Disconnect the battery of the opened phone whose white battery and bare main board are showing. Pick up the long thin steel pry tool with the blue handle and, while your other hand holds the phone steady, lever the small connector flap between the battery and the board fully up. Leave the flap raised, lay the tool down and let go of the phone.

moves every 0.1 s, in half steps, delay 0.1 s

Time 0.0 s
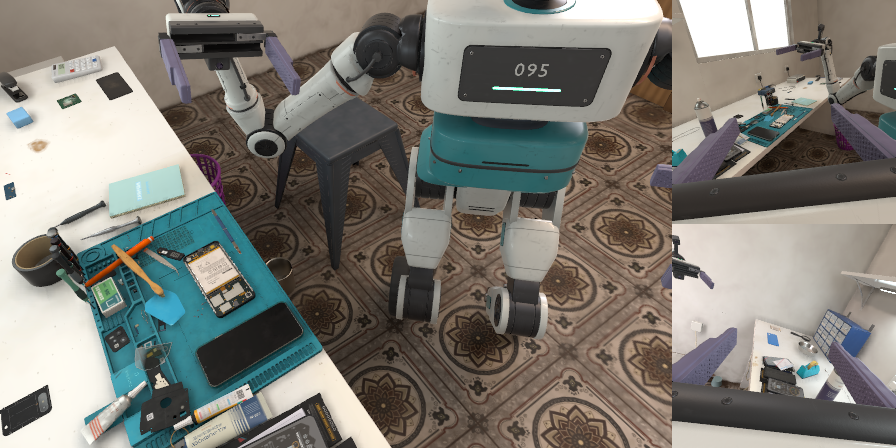C547 R468572374539507408411477460128e454641447 L577588325407507535535498594128e664630355

hold
R496506499502500501500 L499504502497500501500
R492518500506500502494 L497510503491498501489
R482538496515498505500 L492524504482496503500
R472560495525498508488 L489538507474496504477
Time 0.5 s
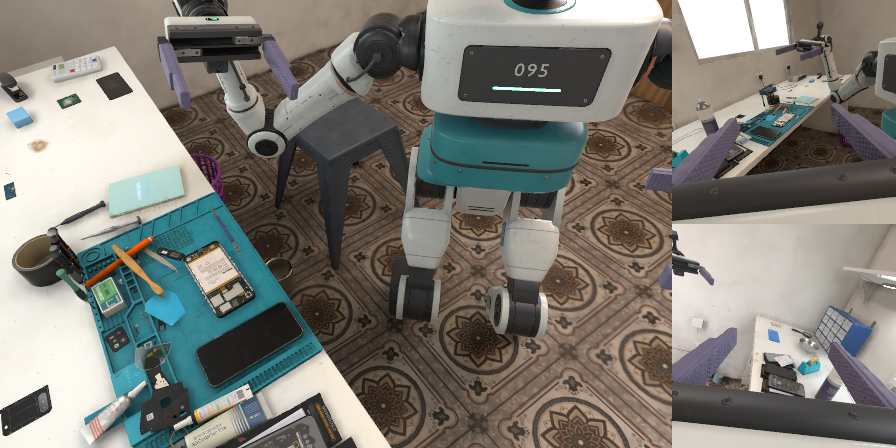C547 R466577373540513409412478459128e454640448 L577590326406508533533505594128e665632357

R464580495531498510500 L484550510465494506500
R456594493536498511482 L482558511458492508487
R452600493540498513500 L482560511456492507500
R453600496539498515494e488470538 L482562511456492507489
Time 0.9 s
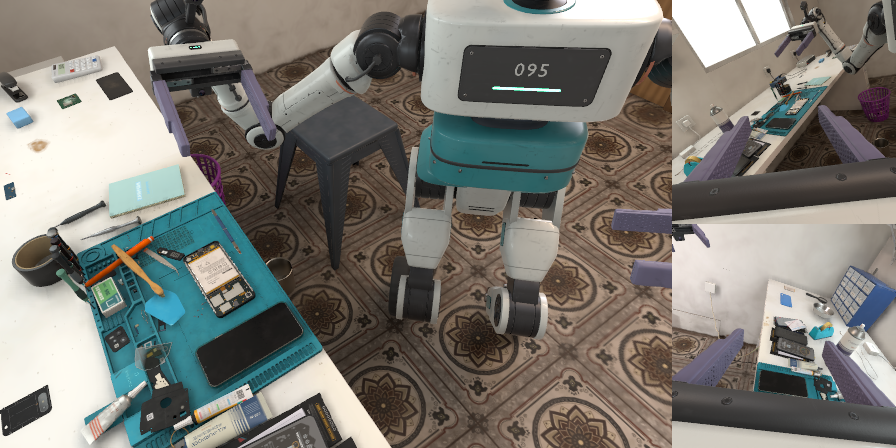C547 R457596372539539417414483451110e452637453 L573602328404512524527535590094e666640364

R453600496539498515500e486464544 L482562511456492507500
R451602497540498513494e484462531 L482562511456492507488
R451600497540498513500 L482560511453492508500
R451596497538500514494 L481560513453492508489
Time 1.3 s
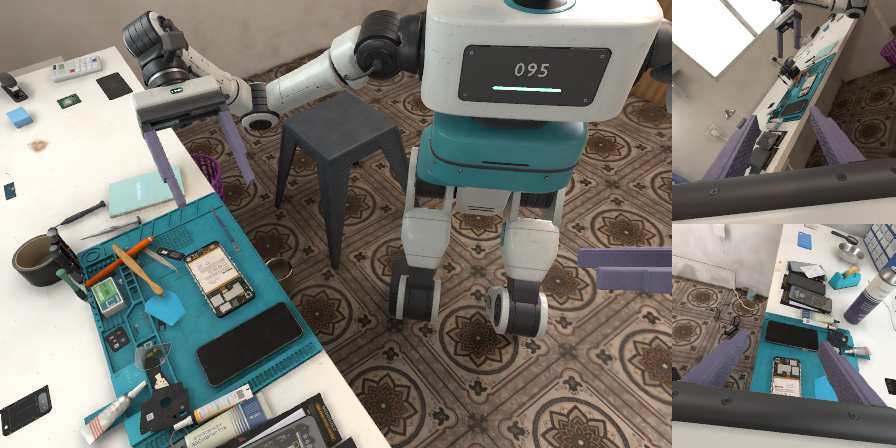C547 R447619371536566434417490445098e449629460 L569616330402513514519565573071e666650375

R453596498538500514500 L482560511456492507500
R454594498538498514497 L482560511456492507489
R461586496532498512500 L482560511454492506500
R473578492524500510500 L484558512454492506488
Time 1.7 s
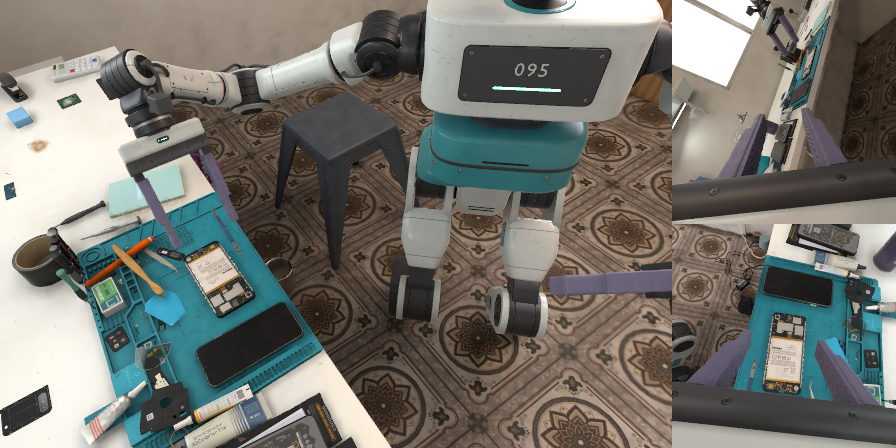C547 R437639370530584455419498442089e445620460 L565629333401510503510587547049e664659388

R488566486515500507500 L483558514456492507500
R502552482508500502500 L481558513456492507489
R510540482 L484554512458492508500
R509528484 L486548510462492507500
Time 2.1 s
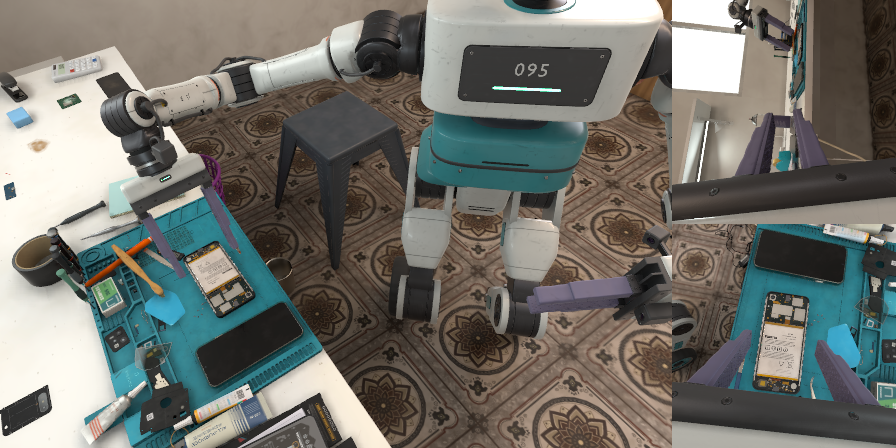C547 R436652367528588462419501442089e444617458 L561642336400503494502599516026e659666403

R507516490 L489538507470494503500
R504506495 L492524504480498502500
L495512503491500501500
R501502498
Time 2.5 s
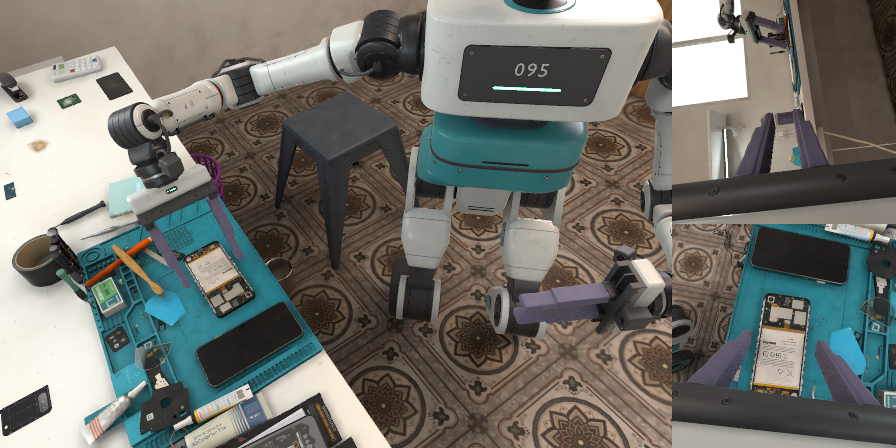C547 R437654366528588462419500442089e444617458 L559647337400500492499600500026e656668409

hold
hold
hold
R503500499
R505502497
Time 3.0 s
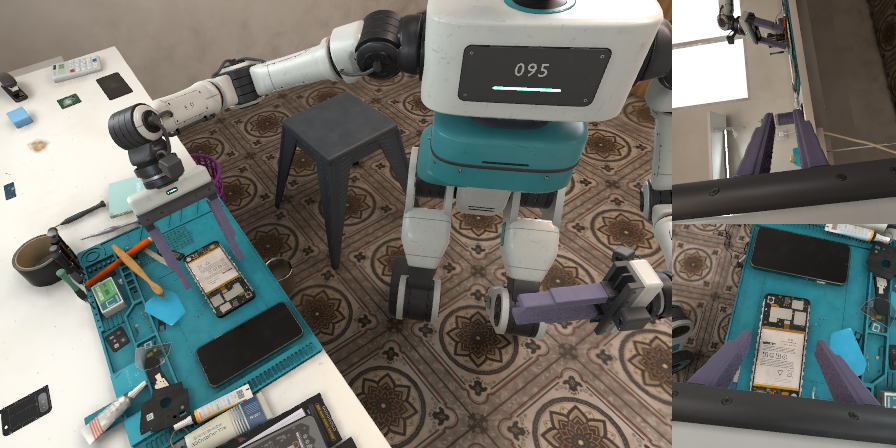C547 R437654365528588462419500442089e444617458 L559648337400500492500600500026e656668409

R503504497
R503508497499500502500
R501510498
R500510500
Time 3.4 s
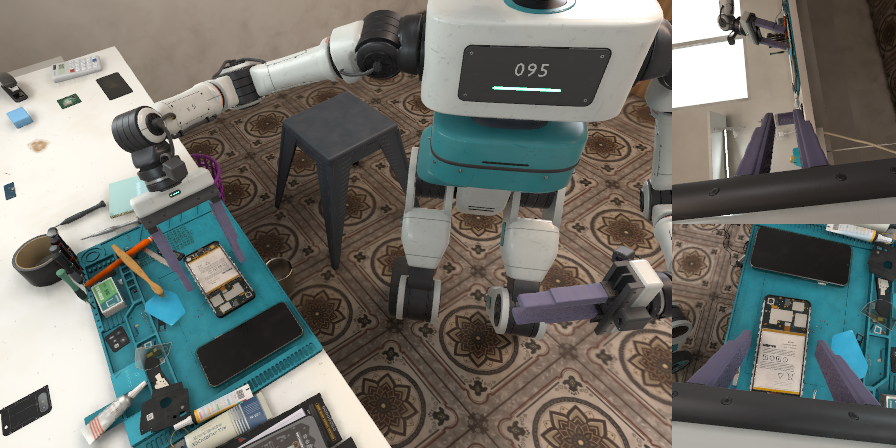C547 R438656365527588461419499442089e444618458 L559648337400500492500600500026e656668409

R500510500
R500510500
R500508500
R500508500
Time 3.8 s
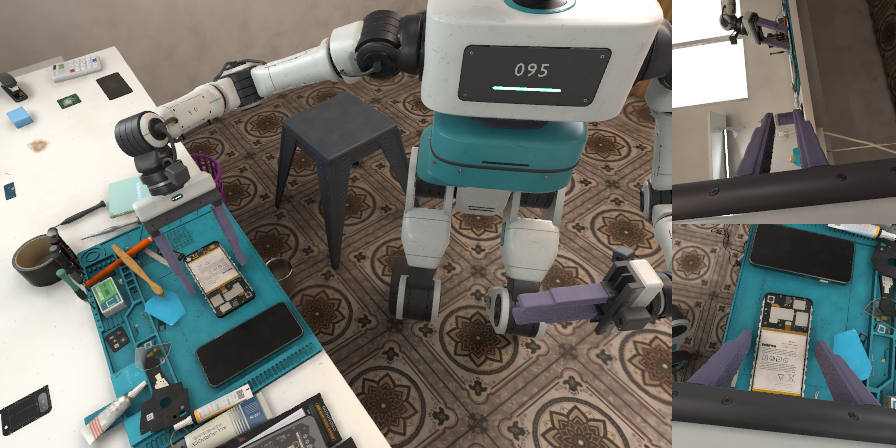C547 R438658365527588461419499442089e444619459 L559648337400500492500600500026e656668409

R500506500
R500506500
R500508500
R500508500
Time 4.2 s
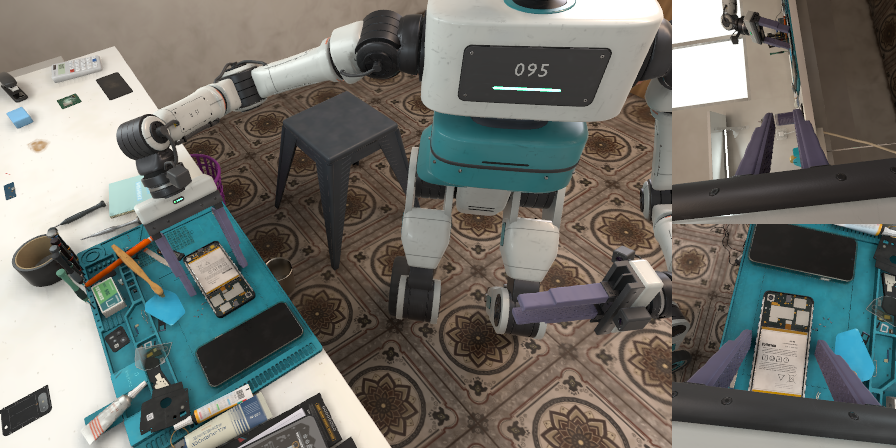C547 R438659365527588461419499442089e445619459 L559648337400500492500600500026e656668409

R500500500
hold
hold
hold
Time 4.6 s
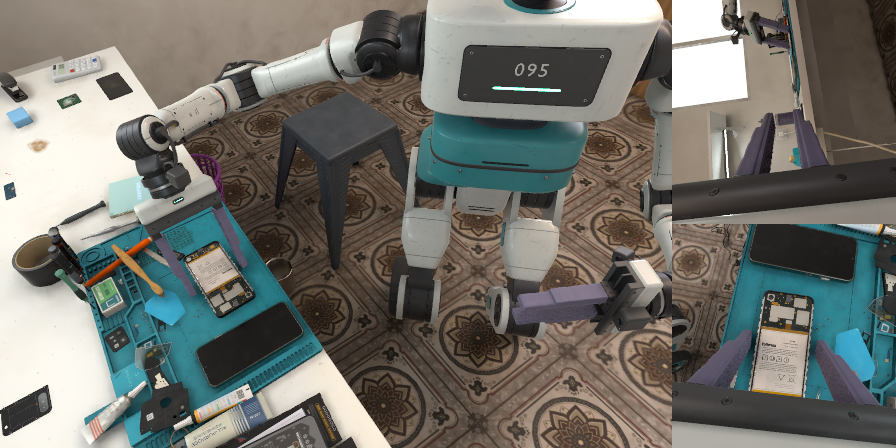C547 R438659365527588462419500442089e444619459 L559648337400500492500600501026e656668409

hold
hold
R500500500500500500471
hold
hold
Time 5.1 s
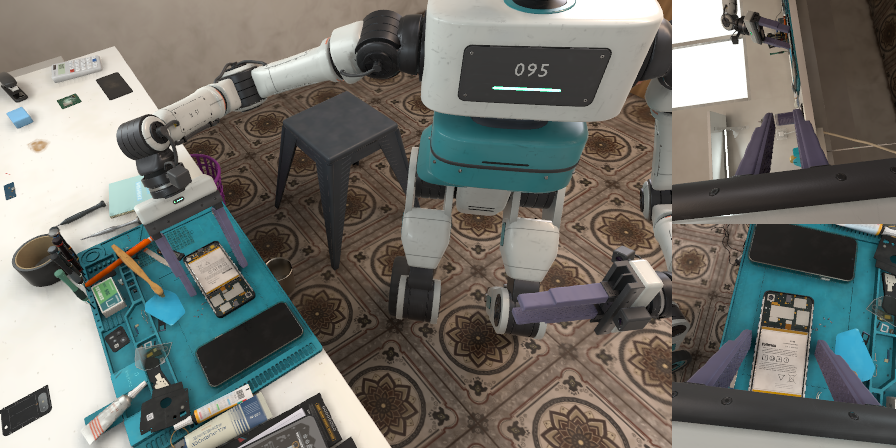C547 R438659365527588462419500442089e445619459 L559648337400500492500600500026e656668409

hold
hold
hold
hold
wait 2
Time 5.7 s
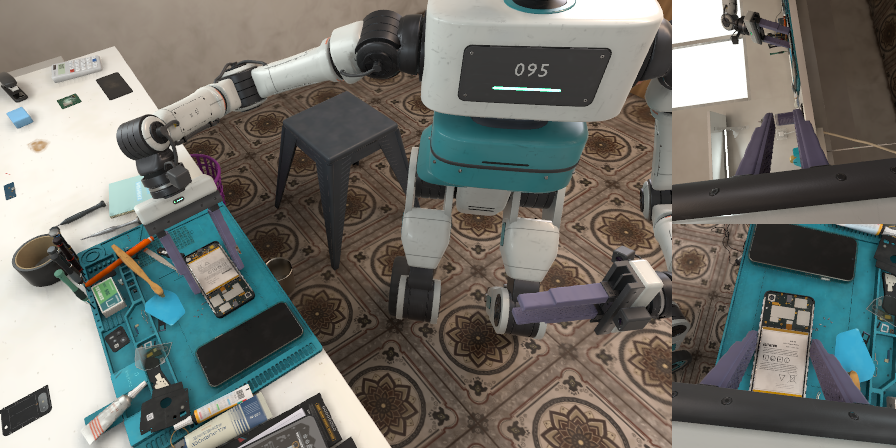C547 R438659365527588462419500442074e445619459 L559648337400500492500600500026e656668409

Re502512492
Re506524487
Re509528486
R500498500
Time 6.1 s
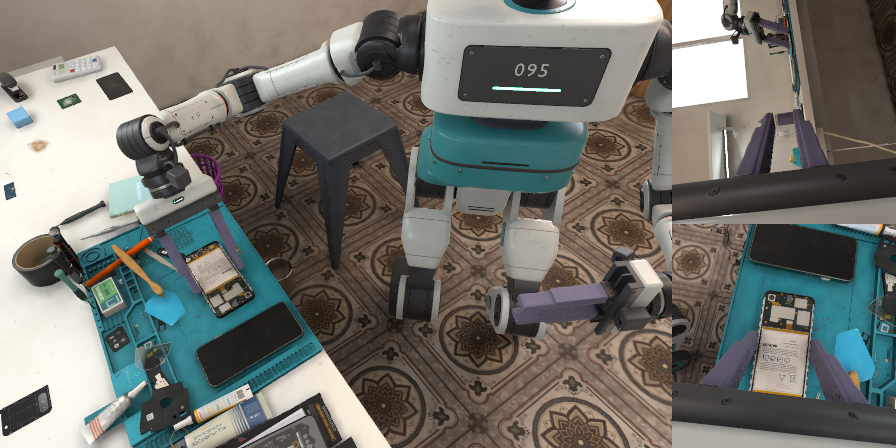C547 R438659365527588462419500442074e446623457 L559648337400500492500600500026e656668409

R500494500
R503486499
R505478497
R513474493
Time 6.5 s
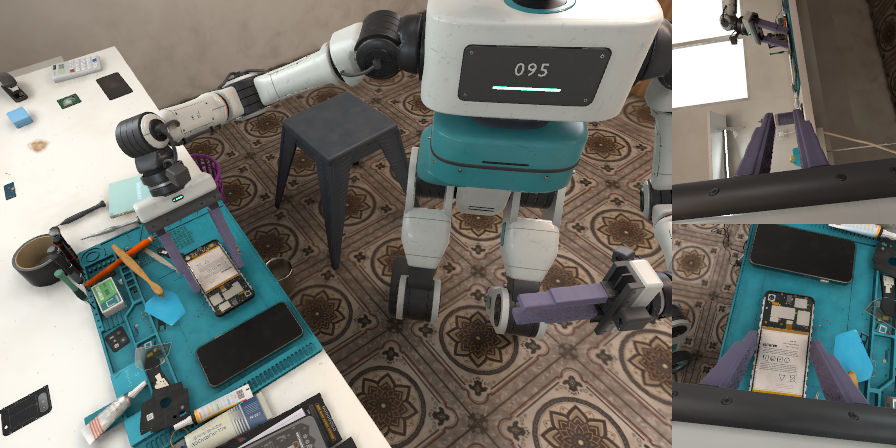C547 R439656364527588462419500442074e445623456 L559648337400500492500600500026e656668409

R524472489
R539476483
R549478478
R556480474500504500500
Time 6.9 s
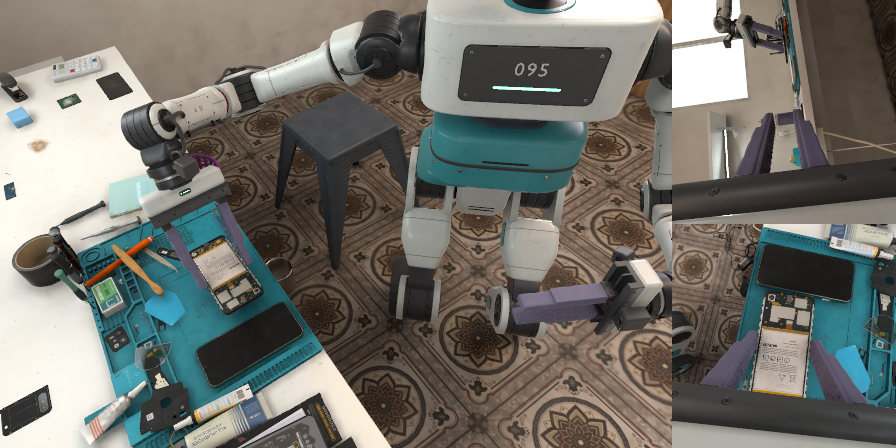C547 R446651361527589462419499442074e444620455 L559648337400500492500600501026e656668409

R563484472501510498500
R568490469499516497500e491474489
R570494463498520499500e489468488
R573496462498524499500e489468482
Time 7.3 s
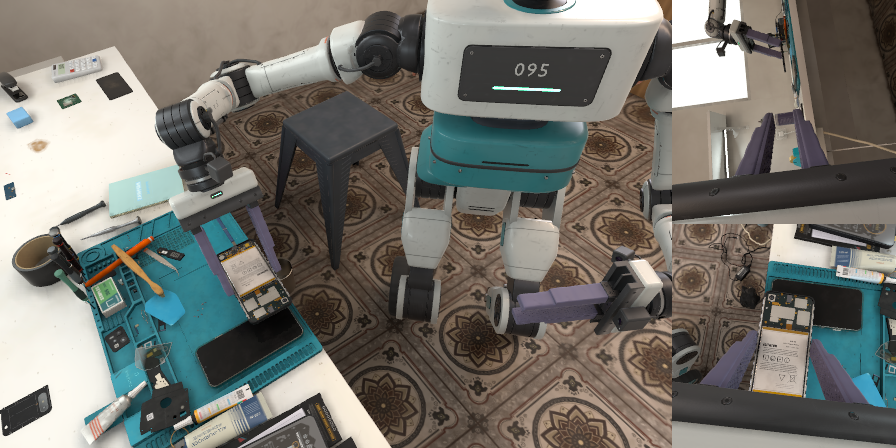C547 R461649354522589459413500451074e441613452 L559648337400500492500600501026e656668409

R572496464498526499500e492482464
R574496465499526497500e502522446
R575496463499526497500
R575498461500526500500
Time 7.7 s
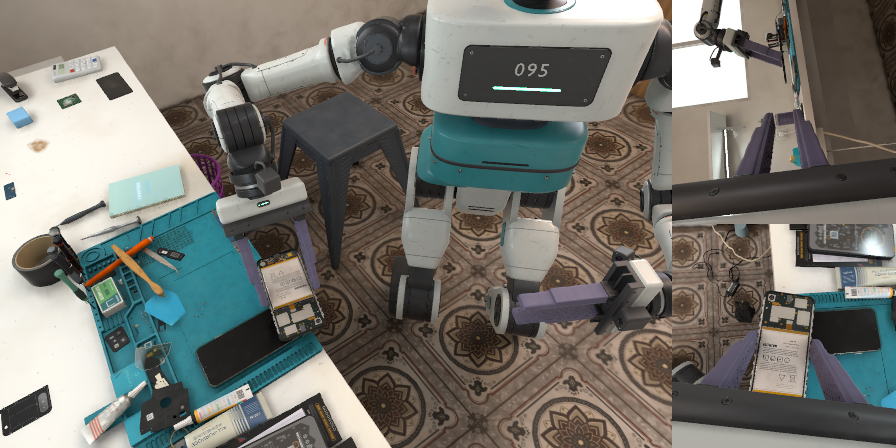C547 R477648346514589456405500470074e442616441 L559647337400500492500600500026e656667409

R577498461500526500500
R577496463499526497500
R576496465499526497500
R576498465498526499500e546520401
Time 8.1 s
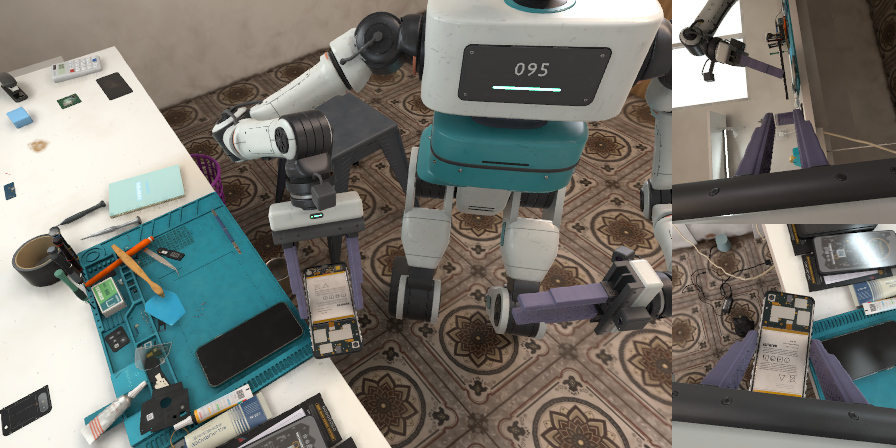C547 R494648338505588454401500490074e449626419 L559648337400500492500600500026e656667409

R577498463500526500500e539494403
R576496465501526498500e535470408
R574496465501526498500e538460413
R573498467499526497500e545458418
